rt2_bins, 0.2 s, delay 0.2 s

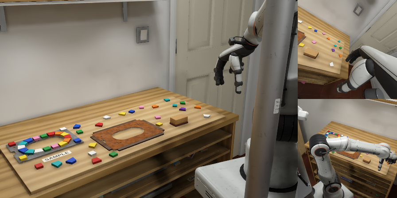R 497 -148 176, 0 0 -100, 100 3 0, 104, tips 22 1 179, 33 125 178, 9 129 178, -14 57 94, -30 56 85. Base. Camera -536 608 550, 88 -34 -33, -36 -93 -1

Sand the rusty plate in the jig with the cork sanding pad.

0 134 153 128 129 127 134 111 128 135 128 127 123 128 128 122 128 128 128 128 128 128 128 128 128 128
